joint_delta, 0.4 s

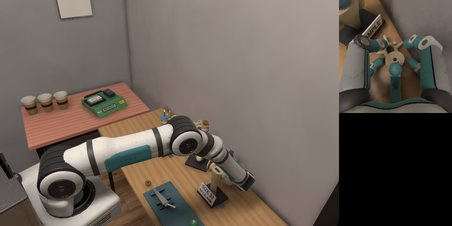R joints 28 77 66 -107 -53 -169, 746 -143 28, 51 60 -62, 13 -76 -63, 49, tips 0 -39 147, 37 -12 147, 22 30 146, 12 -17 93, -36 -12 147. Torso joints 733. Base. Camera -75 -541 963, 60 57 -56, 70 -72 1

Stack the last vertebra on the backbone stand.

R500500500500500500491t500500500i500500500m491488503r500500500l514505503
